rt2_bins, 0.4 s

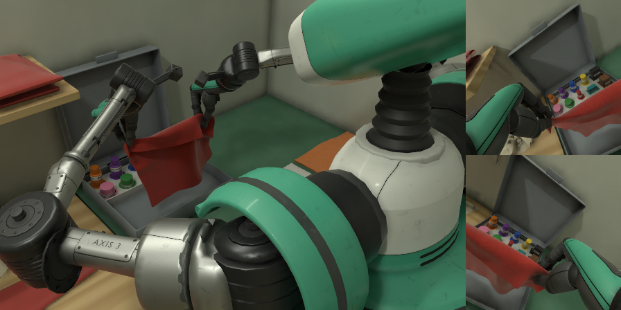R 610 -117 220, 9 8 -99, 100 3 9, 1, tips 16 35 126, 24 49 125, 6 52 127, -10 43 56, -22 42 51. L 608 85 249, 9 -10 -99, -100 -3 -9, 0, tips 15 -38 125, 23 -50 126, 6 -49 126, -10 -42 56, -22 -42 51. Base. Camera -194 457 789, 63 -53 -56, -64 -77 0

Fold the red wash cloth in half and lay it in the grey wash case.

0 127 127 133 126 129 128 255 128 128 128 128 128 128 128 128 128 128 128 128 128 128 128 127 128 128 128 128 128 255 128 128 128 128 128 128 128 128 128 128 128 128 128 128 128 128 128 128
